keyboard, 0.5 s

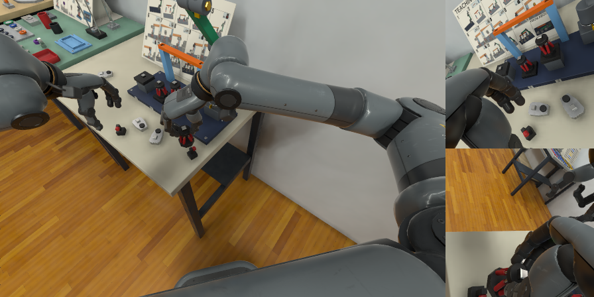R -100 400 346, -4 99 12, -100 -3 -6, 24, tips 17 26 123, 25 66 124, 6 68 125, -14 43 56. L -292 360 367, -1 100 0, -15 0 -99, 63, tips 17 -7 123, 27 -86 125, 6 -86 124, -13 -40 67. Base. Head -11 54. Camera 523, 0 81 58, 100 0 0

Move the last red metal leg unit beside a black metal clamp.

R> a62 f41 s25 q15 x15
